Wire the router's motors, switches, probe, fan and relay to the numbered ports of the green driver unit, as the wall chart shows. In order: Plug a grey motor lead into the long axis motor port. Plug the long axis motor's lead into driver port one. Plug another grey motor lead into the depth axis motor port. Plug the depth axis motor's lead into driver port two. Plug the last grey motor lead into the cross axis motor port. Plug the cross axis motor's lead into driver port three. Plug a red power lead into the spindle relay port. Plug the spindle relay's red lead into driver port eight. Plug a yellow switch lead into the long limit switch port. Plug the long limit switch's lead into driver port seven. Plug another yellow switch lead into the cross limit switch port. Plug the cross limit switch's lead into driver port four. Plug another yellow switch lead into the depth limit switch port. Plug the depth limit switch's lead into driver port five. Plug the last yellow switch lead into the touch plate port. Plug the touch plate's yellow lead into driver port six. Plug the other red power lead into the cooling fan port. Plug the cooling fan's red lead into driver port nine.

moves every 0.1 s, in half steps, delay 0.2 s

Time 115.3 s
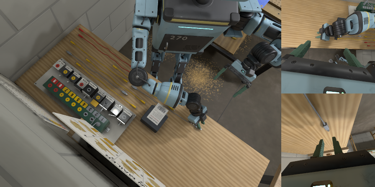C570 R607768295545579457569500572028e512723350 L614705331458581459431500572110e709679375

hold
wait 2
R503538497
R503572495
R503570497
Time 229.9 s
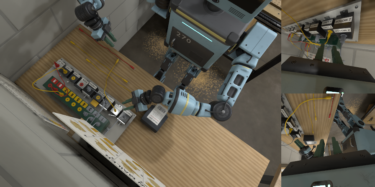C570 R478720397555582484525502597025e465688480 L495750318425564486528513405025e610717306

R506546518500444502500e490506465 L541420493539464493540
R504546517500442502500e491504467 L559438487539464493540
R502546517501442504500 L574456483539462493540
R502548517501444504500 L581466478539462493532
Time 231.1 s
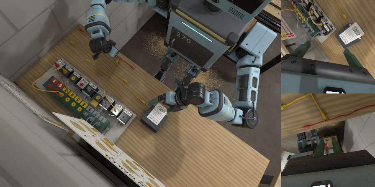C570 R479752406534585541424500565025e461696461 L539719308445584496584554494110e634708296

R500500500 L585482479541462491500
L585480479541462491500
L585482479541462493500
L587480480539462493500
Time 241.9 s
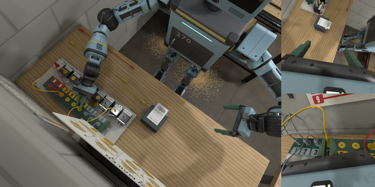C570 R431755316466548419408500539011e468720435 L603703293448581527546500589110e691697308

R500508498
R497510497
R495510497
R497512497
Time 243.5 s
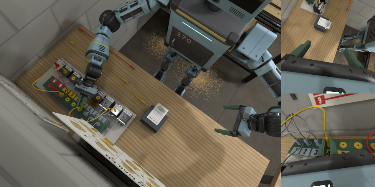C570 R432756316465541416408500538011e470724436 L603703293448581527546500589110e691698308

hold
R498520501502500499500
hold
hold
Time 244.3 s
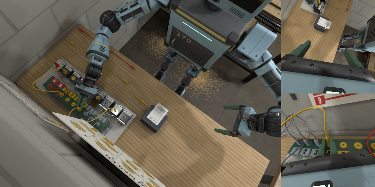C570 R431756316465540416408500539011e470725436 L603703293448581527546500589110e691698308

hold
hold
hold
hold
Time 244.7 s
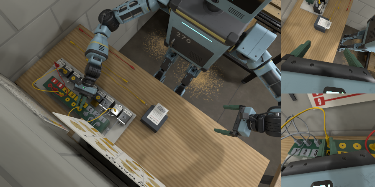C570 R431755316465541416408500539011e469723436 L603703293448581527546500589110e691698308

hold
hold
hold
R500504500
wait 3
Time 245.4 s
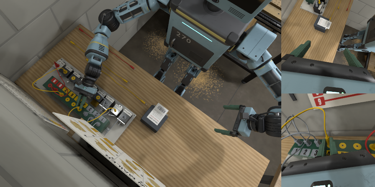C570 R431755316465541416408500539011e469723436 L603703293448581527546500589110e691698308

R496504491
R492506484
R493504488
hold
hold
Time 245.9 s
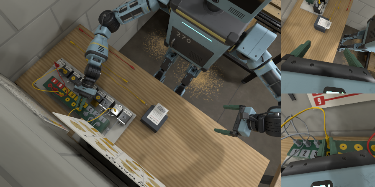C570 R430756314465541416408500538011e470722434 L603703293448581527546500589110e691698308

R499500498
R495500495
R497502495
R498506500
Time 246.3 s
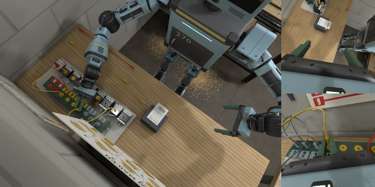C570 R430756313465541416408500539011e470722433 L603703293448581527546500589110e691698308

R500508502
R500510502
R500512502
hold
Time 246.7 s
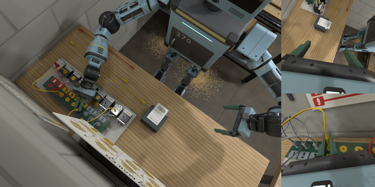C570 R429756313465541416408500538011e470722432 L603703293448581527546500589110e691698308

hold
hold
R501510504
R502510507
hold
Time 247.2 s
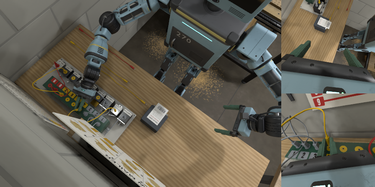C570 R429756313465540415408500538011e470723432 L603703293448581527546500589110e691698308

R502510509
R504510509
R502512507
R499510504
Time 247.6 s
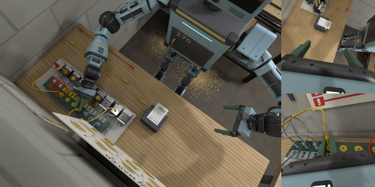C570 R430756313465540415408500538011e470723433 L603703293448581527546500589110e691698308

hold
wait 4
R501510504504502499500
R501510504507502498500
R502510507507500496500
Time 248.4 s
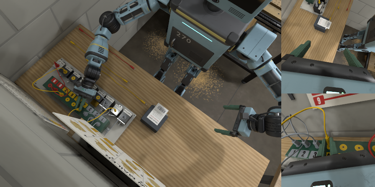C570 R430757314465540415408500538011e470723434 L603703293448581527546500589110e691698308

R502510509507500498500
R504512509507500498500
R504512509509500496500
R504512509509500496500
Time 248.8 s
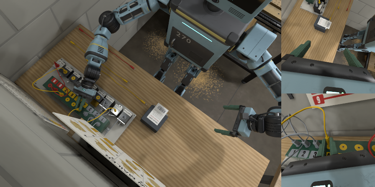C570 R430757314465542416408500539011e470723434 L603703293448581527546500589110e691698308

R502514509509500496500
hold
R501514506
hold
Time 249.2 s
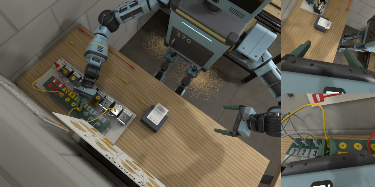C570 R431757315466546418408500538011e469721434 L603703293448581527546500589110e691698308

R502512507
R501512506
R501512504505500497500
hold
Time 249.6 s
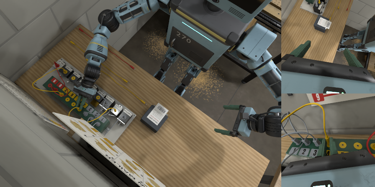C570 R431757315466546418408500538011e469721434 L603703293448581527546500589110e691698308

hold
hold
R501516502498502501500
R501526502495500503500
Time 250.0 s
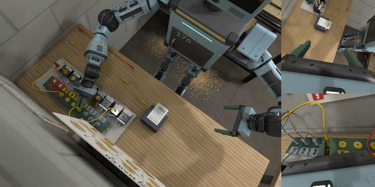C570 R431758316466548419408500538011e469721434 L603703293448581527546500589110e691698308

R501536502498500501500
R501542502
R501544502
hold
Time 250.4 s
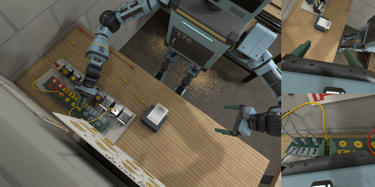C570 R431758316464543417408500539011e470723435 L604703293447581527546500589110e691697308

hold
hold
hold
R500518500
R500506500500498498514
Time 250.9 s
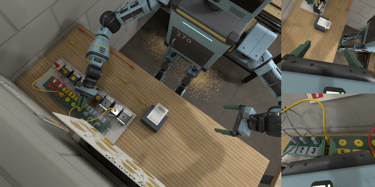C570 R431760316464544418408499540011e470724435 L604703293448581527546500589110e691698308

R500504500
hold
R500502500
R500502502
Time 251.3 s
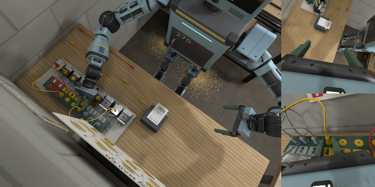C570 R431760316465546418408500540025e470724435 L603703293448581527546500589110e691698308

R504496509e495492513
R509486521e491490529
R515464541e488490551
R524444555500500498500
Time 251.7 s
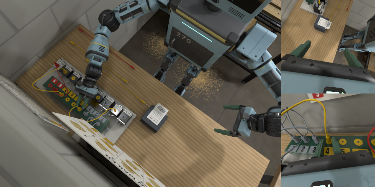C570 R432759317465545418408500539025e469723436 L603703293448581527546500589110e691698308

R522416555507500496500
R519398548516500494500
R522392544523500491500
R532398549525498490500
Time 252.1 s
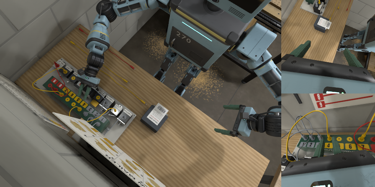C570 R436743328466548419408500539025e466718448 L603703293447581527546500589110e691697308

R548414565528498488500
R561430582530500487500e491442537
R568440592528500488500e494448542
R568448592525500490500e498458541
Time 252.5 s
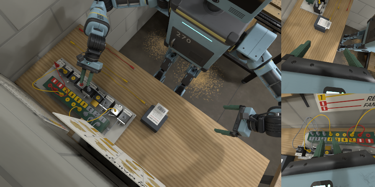C570 R445723341470565430408500539025e462704454 L603703293448581527546500589110e691697308

R558460576521500491500
R541468553514500493500
R522486528
hold
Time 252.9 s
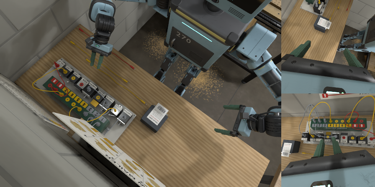C570 R458712359475577441408500539025e461694463 L603703293447581527546500589110e691698308

hold
R500500500
hold
hold
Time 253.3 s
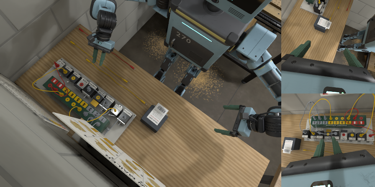C570 R460711361476578443408500539025e461693465 L603703293448581527546500589110e691698308

hold
R484512523508494502500
R464524547516488504500
R449534568523482506500
R442540581531476507500
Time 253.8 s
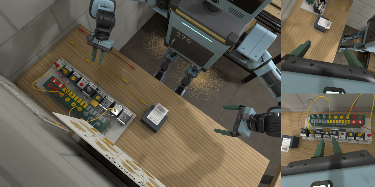C570 R457712364477580445407497536025e462693466 L603703293448581527546500589110e691698308

R439540584535472508500
R441540583537470509500
R442538581539470509500
R442536581539470509500
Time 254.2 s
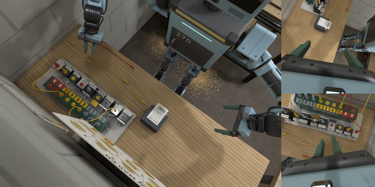C570 R444721382480590461402486516025e464692476 L603703293448581527546500589110e691698308

R444536579539470509500
R445536577541468510500
R445534575541468510500
R443534575540468512500
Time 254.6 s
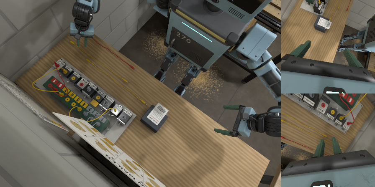C570 R432729399480597484403478487025e465692480 L603703293448581527546500589110e691698308

R443536575540468512500
R445536575541470510500e502498507
R443540575539470509500
R442542572538468511500
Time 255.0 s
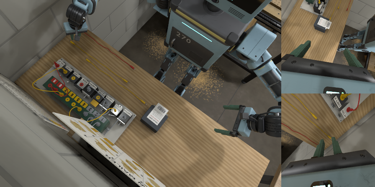C570 R419737416473596508412479458025e465693481 L603703293448581527546500589110e691698308

R446554571538470511500
R452564565536472511500
R462582546533472508500
R475592527529474507500
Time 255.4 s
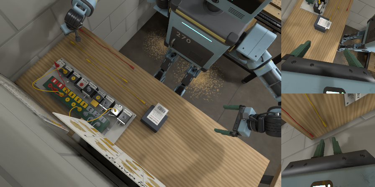C570 R407748432462588528426489434025e466694483 L603703293448581527546500589110e691698308

R488584514521482507500
R497564503511490505500
R500534498
R502512499502498500500
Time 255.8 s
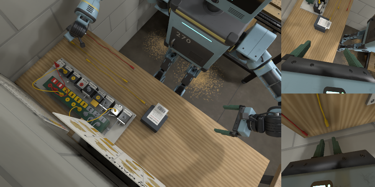C570 R402766438452580538438499422025e466699481 L603703293448581527546500589110e691698308

hold
hold
hold
hold
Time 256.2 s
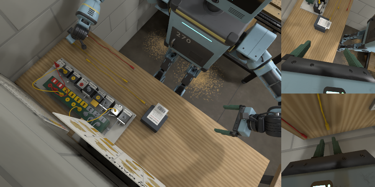C570 R402768437451579538439500421025e466700480 L603703293448581527546500589110e691698308

hold
R498498500
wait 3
R494538499500504500500
R490572498500508500500
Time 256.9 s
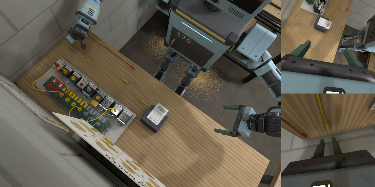C570 R402768437452579538439500421025e466700480 L603703293448581527546500589110e691698308

R492570500500506500500
R496546499
R500528500
R502518500
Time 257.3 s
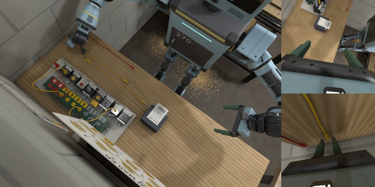C570 R400781437453579540435500424025e465705475 L603703293448581527546500589110e691698308

R500510500
hold
R502510500500500498475
hold
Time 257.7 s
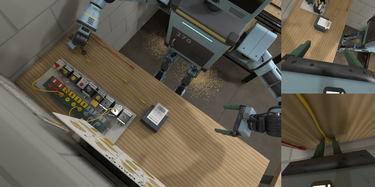C570 R400783437453578540435500424025e465707473 L603703293448581527546500589110e691698308

hold
hold
hold
hold
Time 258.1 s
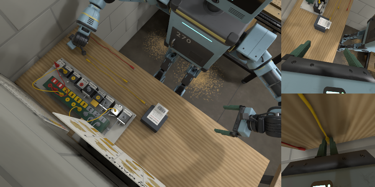C570 R400783437452578540435499424012e465707473 L603703293448581527546500589110e691698308

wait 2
R501494504
R501474502499500498500
R501438496490506498500
R505414487481514495500
R509410471469518493500
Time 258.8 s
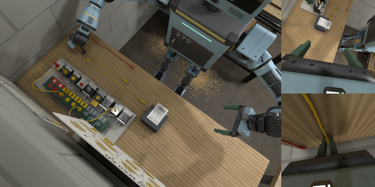C570 R400781437453579539435500424011e465706475 L603703293448581527546500589110e691698308

R512414458463522491500
R513418447460526488500e499470506
R512424441458526488500
R513428437457526490500
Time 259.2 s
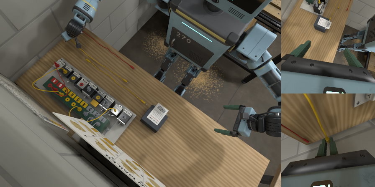C570 R402761431461588527426488434011e465699480 L603703293448581527546500589110e691698308

R515432436455528489500
R514438433455528489500
R512442431455528489500
R514446425455526489500
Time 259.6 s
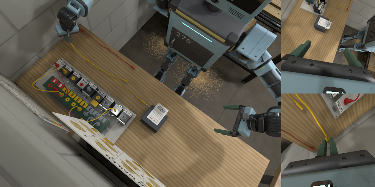C570 R406745418473596503413476457011e465694479 L603703293448581527546500589110e691698308

R515450421455526491500
R516456415453528491500
R517464413453528489500
R516474409455526489500
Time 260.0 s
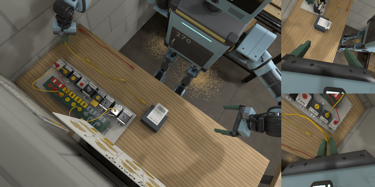C570 R409733401478594475405474485011e464693478 L603703293448581527546500589110e691698308

R516486407455526489500
R516510407455526489500
R514534415457524492500
R511566439459524492500
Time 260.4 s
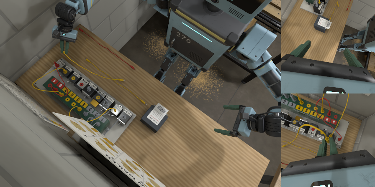C570 R412727382478583449403482513011e464695475 L603703293448581527546500589110e691698308

R506590465463522493500
R502602484472514495500
R501604494484508496500e506528499
R500590500e504522493
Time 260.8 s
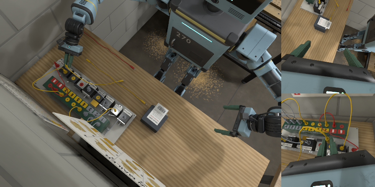C570 R414739367472566430406496535011e464702475 L603703293448581527546500589110e691698308

R500568502
R501548502
R500526502
R500510502
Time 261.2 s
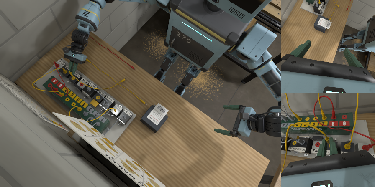C570 R414758367470562427408501538011e465707474 L603703293448581527546500589110e691697308

hold
hold
hold
hold
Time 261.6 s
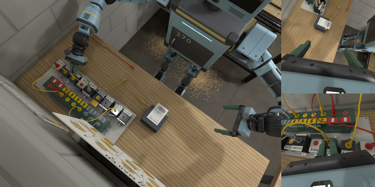C570 R415762367470562427408500538011e465709473 L603703293448581527546500589110e691697308

hold
R496508501
R492514500
R496516501
